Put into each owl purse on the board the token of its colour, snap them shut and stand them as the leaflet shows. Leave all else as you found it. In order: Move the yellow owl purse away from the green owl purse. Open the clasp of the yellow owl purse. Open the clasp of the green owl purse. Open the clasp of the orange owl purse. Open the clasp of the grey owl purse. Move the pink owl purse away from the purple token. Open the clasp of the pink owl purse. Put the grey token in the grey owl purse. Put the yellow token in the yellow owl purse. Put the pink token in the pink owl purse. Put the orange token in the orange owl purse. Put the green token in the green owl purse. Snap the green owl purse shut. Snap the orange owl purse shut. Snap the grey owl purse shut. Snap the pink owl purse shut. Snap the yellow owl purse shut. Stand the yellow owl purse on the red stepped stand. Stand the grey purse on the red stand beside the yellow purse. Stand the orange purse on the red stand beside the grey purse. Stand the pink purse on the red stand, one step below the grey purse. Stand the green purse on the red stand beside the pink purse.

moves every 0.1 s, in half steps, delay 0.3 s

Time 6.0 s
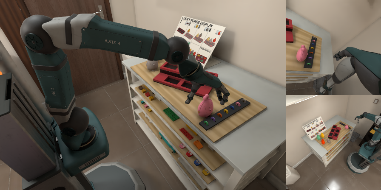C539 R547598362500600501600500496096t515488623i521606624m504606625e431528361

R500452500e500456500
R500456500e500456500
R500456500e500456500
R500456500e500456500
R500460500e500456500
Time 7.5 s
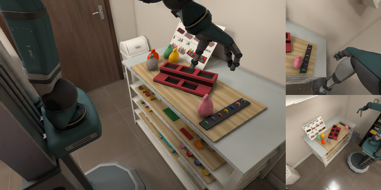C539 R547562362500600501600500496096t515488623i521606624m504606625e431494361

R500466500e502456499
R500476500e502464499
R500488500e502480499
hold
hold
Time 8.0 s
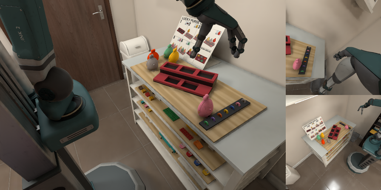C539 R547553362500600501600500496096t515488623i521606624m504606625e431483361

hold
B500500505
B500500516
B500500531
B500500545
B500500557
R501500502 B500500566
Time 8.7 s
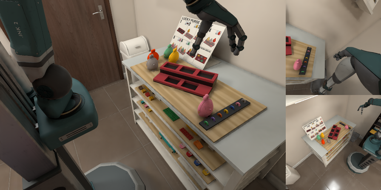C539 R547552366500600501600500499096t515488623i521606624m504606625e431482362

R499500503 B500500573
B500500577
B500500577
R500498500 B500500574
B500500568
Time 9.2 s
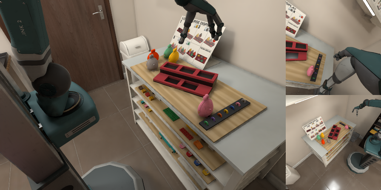C539 R540552397500600501598500522096t515488623i521606624m504606625e428482367

B500500560
R500500500 B500500549
B500500536
R502500499 B500500521
B502500508
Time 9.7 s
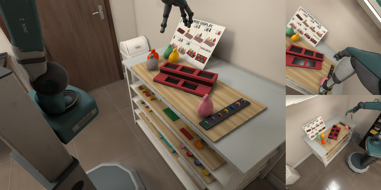C539 R526552427500600501589500545096t515488623i521606624m504606625e424482371

R502500499 B510500500
B523500498
B538500499
B550500500
B558500500
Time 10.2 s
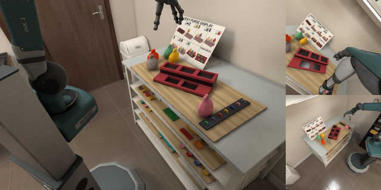C539 R523552435500600501587500549096t515488623i521606624m504606625e426482375

B563500500
B565500500
R500500500 B564500500
B558500500
B550500500
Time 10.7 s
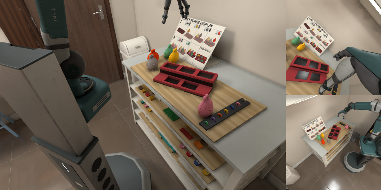C539 R535552460500600501587500549096t515488623i521606624m504606625e439482402

B538500500
B525500500
hold
hold
hold
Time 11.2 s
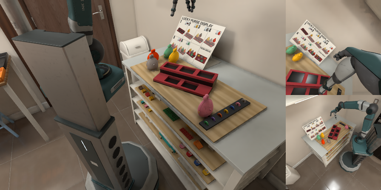C539 R547553484499600500587500549096t515488623i521606624m504606625e449482423

hold
hold
hold
hold
hold
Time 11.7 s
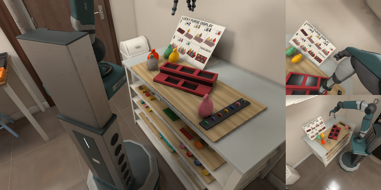C539 R548552485500600501587500549096t515488623i521606624m504606625e449482423

hold
R502520516503508509500t500511501i500489501m500488500
R502542533509520520500
R504570556512532532500t500514501i500487500m500488500
R502586570512540538500t500512500i500489500m500488500
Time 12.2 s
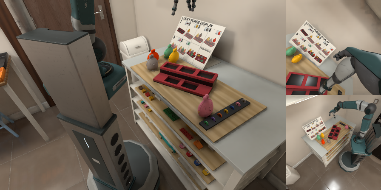C539 R548552485499600501587500549096t515488623i521605624m504606625e451483424

R501598578511546541500t500512500i500488500m500488500
R499602584510552539500t500512500i500488500m500488500
R499602584506554538500t500511500i500490500m500489500
R499602584501556538500t500510499m500497499
R499602584498556535500t500501500m500496500
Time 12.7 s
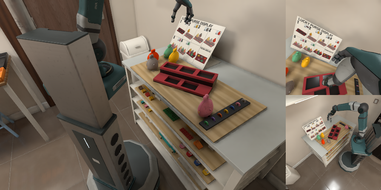C539 R547573501471595515595526519060t515509625i521584625m504585625e468489438

R497602584495556532500t500502500i500497500m500498500
R496598581491556529500t501516497i500487498m500492499
R496592576490554525500t500501500i500499500m500499500
R495576562490544519500i500503500
R496558546492534512500i500507501
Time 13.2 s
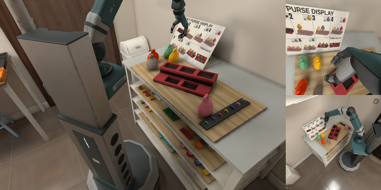C539 R546601526454582535577556469037t515521624i521572625m504575625e486507459

R498536529494522507500
R500520517497514503500
R499508509
R499502503
R500500500500500500500
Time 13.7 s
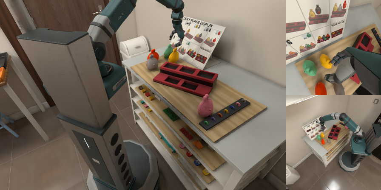C539 R545614537456580541559560446041t515519624i521575626m504575625e491522470

hold
hold
hold
hold
hold
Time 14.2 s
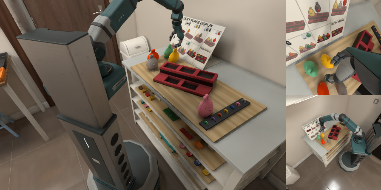C539 R545615538457580542558560445042t515519624i521575626m504575625e491523470

R514510491
R524522483
R520540486
R509552495
R502548499
R499536498
R500518500
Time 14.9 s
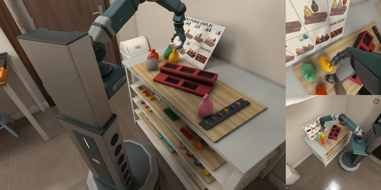C539 R549623535456580541558560445042t515519624i521575626m504575625e494527470

R500508500
hold
hold
Rt500507500i500493500m500494500
Rt500513500i500487500m500488500
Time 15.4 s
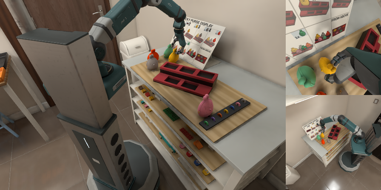C539 R549628535456580542558560445042t515519624i521575626m504575625e495529471

Rt500512500i500487500m500488500
Rt500511500i500491500m500488500
Rt500503500i500494500m500495500
Rt500504500m500495500
Rt500504498i500496498m500499499
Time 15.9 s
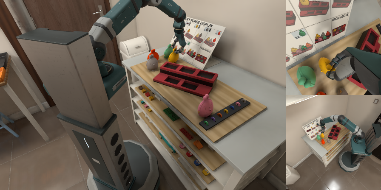C539 R549628535457580542558560445016t515531625i521562626m504562625e495529471

Rt501510496i500493497m500498498
Rt501515495i499491497m500497498
Rt501513496m500496498
Ri499492497m500495498
Ri500491497m500494498
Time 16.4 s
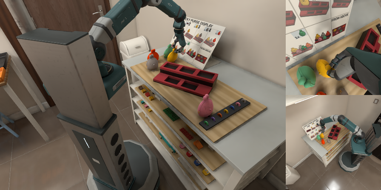C539 R549628535457580542558560445010t515534623i521558625m504561625e495529471

hold
Ri500492497
hold
R499496498500502500500
R504482492500504500500
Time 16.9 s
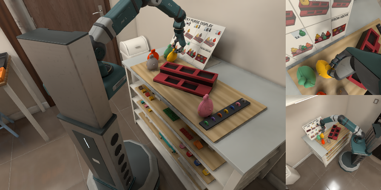C539 R549628535457580542558560445009t515535624i521558625m504560625e495529471

R511468479500510500500
R524466455500520500500
R535472434500530500500
R542490423500536500500
R541510425498536501500
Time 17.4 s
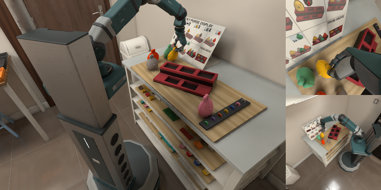C539 R552622529461580546552560439009t515534624i521558625m504560625e495525468

R533524439498530501500
R523528458500522500500
R513526476
R504520492500504500500
hold
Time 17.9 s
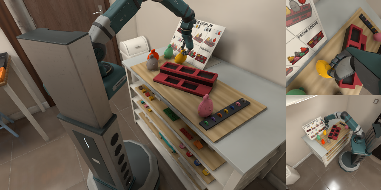C539 R561625514474580554535560428009t515534624i521558625m504560625e499521460

hold
R500500500
R500500500
Rt501509497i499494498m501496498
Rt500503499i500498499m500499499
R499498503t500499500i500501500m500501500
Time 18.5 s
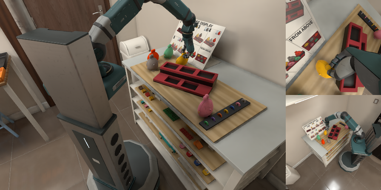C539 R561628513475580555534560428009t515534624i521558625m504560625e500523460

Rt500497500i500503500m500503500
R499500503500498500500t500495500i500505500m500505500
R499500503t500482500i500519500m500516500
R499500503t500485500i500517500m500515500
Rt500489500i500512500
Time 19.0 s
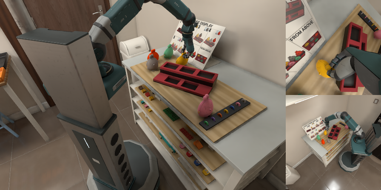C539 R561628514475580555534560428014t515532624i521560625m504562625e500523460

hold
hold
hold
R500476500
R500452500500498500500
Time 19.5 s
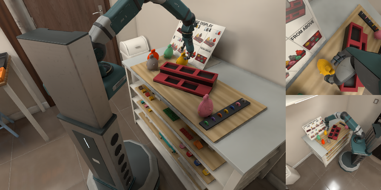C539 R561628514474580554534560428047t515516624i521578625m504578625e500523461

R500434500503486497500
R501434502505472492500
R501446504508448482500
R500462506510426475500
R498474507508416469500
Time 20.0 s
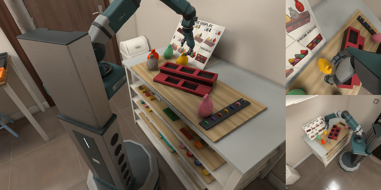C539 R561614515470580553547560435047t515516624i521578625m504578625e496516458

R498480507504416464500
R496488508501416461500
R495496508498418460500
R495508510493420458500
R493516511490422457500
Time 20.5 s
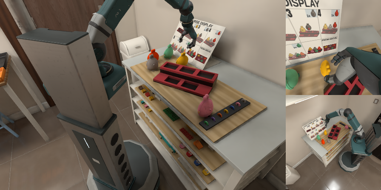C539 R561609515463587533589543485047t515516624i521578625m504578625e491508454

R491526510488426455500
R490530508487432458500
R493528505489448464500
R495524504492462473500
R497516503494476483500
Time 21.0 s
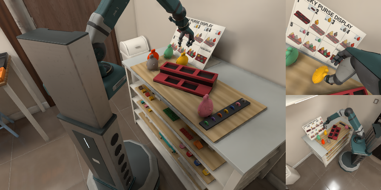C539 R560615517489599503586508551047t515516624i521578625m504578625e488506454

R496510501497486491500
R498506501498494494500
hold
R500500500500500500500
hold
